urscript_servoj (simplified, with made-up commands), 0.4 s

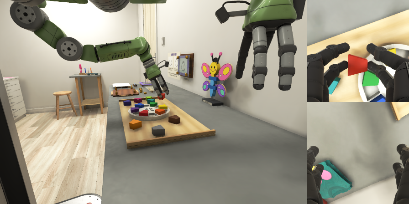R joints 25 6 65 38 55 -141 -19, 524 -408 218, 0 0 -100, 66 75 0, 126, tips 18 -74 147, 18 74 147, -18 74 147, -18 -74 147. L joints -9 -12 46 65 34 -88 92, 574 88 89, 39 -20 -90, -52 -86 -4, 28, tips 18 22 146, 18 -22 147, -18 -24 148, -18 25 148. Torso joints 741. Base. Camera 195 -614 258, 40 88 -27, 91 -42 -2
right: servoj([0.4431, 0.1119, 1.1430, 0.6580, 0.9598, -2.4681, -0.3331])
right: rq_move(0)
right: set_thumb([0.018, -0.074, 0.147])
right: set_index([0.018, 0.074, 0.147])
right: set_middle([-0.018, 0.074, 0.147])
right: set_ring([-0.018, -0.074, 0.147])
left: servoj([-0.1488, -0.2025, 0.8015, 1.1264, 0.5954, -1.5380, 1.6111])
left: rq_move(199)
left: set_thumb([0.018, 0.022, 0.146])
left: set_index([0.018, -0.022, 0.147])
left: set_middle([-0.018, -0.024, 0.148])
left: set_ring([-0.018, 0.025, 0.148])
set_torso([0.741])
set_base([0.000, 0.000, 0.0000])

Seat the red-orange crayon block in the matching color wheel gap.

right: servoj([0.4432, 0.1095, 1.1540, 0.6466, 0.9554, -2.4625, -0.3375])
left: servoj([-0.1153, -0.1580, 0.7891, 1.0902, 0.9097, -1.7461, 1.0383])
left: rq_move(198)
left: set_index([0.018, -0.022, 0.146])
left: set_middle([-0.018, -0.016, 0.144])
left: set_ring([-0.018, 0.017, 0.145])
set_base([0.000, 0.000, 0.0001])
